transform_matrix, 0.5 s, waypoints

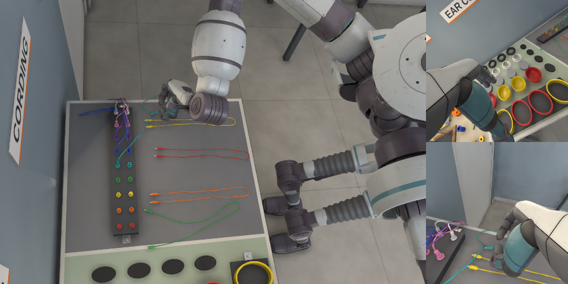R 702 -203 30, 42 -1 -91, -3 -100 0, 2, tips 24 42 133, 27 74 135, 8 54 92. L 435 518 252, 0 0 -100, -100 0 0, 119, tips 21 14 152, 30 -130 154, 6 -130 154. Base. Camera 805 437 1068, -22 -44 -87, -98 11 19
right matrix: 0.909 -0.028 0.417 0.702 -0.025 -1.000 -0.013 -0.203 0.417 0.001 -0.909 0.030; gripper: 0.002; thumb: 0.024 0.042 0.133; index: 0.027 0.074 0.135; middle: 0.008 0.054 0.092
left matrix: 0.000 -1.000 0.000 0.435 -1.000 0.000 0.000 0.518 0.000 0.000 -1.000 0.252; gripper: 0.119; thumb: 0.021 0.014 0.152; index: 0.030 -0.130 0.154; middle: 0.006 -0.130 0.154
base: 0.000 0.000 0.000

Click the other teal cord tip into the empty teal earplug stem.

right matrix: 0.879 0.244 0.410 0.712 0.221 -0.970 0.103 -0.204 0.423 0.000 -0.906 0.024; index: 0.026 0.075 0.135; middle: 0.008 0.054 0.093
left matrix: 0.000 -1.000 0.000 0.435 -1.000 0.000 0.000 0.518 0.000 0.000 -1.000 0.253
